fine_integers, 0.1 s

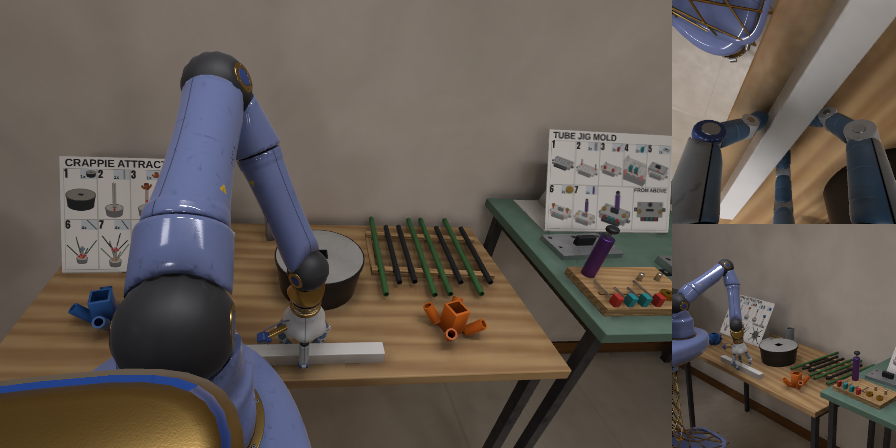R 332 -167 21, 11 -1 -99, 99 -9 11, 45, tips 0 -27 147, 28 16 146, -28 15 146. Base. Camera -218 -76 704, 82 -21 -53, -19 -98 8
33187,-16689,2090,22556,20631,1198,4502,0,-2736,14657,2770,1571,14639,-2847,1528,14618,0,0,0

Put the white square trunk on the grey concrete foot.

33195,-16688,3167,22552,20629,1189,3055,0,-1104,14053,2327,487,14378,-2313,400,14292,6,5,0
